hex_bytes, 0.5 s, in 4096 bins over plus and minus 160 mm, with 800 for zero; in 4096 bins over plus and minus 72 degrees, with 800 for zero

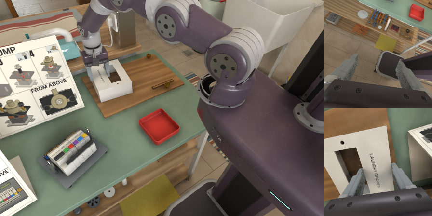R -244 602 706, 0 100 -1, -88 0 -47, 64. L 197 459 -79, -43 77 47, 68 -6 73, 94. Base. Camera 1489, 4 75 66, 100 -5 0

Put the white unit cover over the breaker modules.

C2C8E154069E7C89736D27FC7FF7FE800800800000800800800
